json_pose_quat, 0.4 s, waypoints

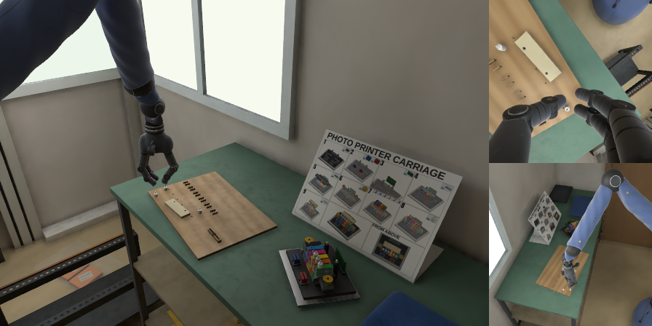R 431 -794 89, 2 3 -100, 50 87 4, 13, tips 0 -19 176, 15 17 178, -15 17 178. Base. Camera -691 -567 736, 79 -39 -47, -45 -89 -1
{"arm": {"position": [0.431, -0.794, 0.089], "rotation": [0.006, 0.257, 0.966, 0.018], "gripper": 0.013, "thumb": [0.000, -0.019, 0.176], "index": [0.015, 0.017, 0.178], "middle": [-0.015, 0.017, 0.178]}, "base": [0.000, 0.000, 0.000]}

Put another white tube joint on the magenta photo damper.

{"arm": {"position": [0.454, -0.781, 0.056], "rotation": [0.009, 0.256, 0.966, 0.020], "gripper": 0.014}}
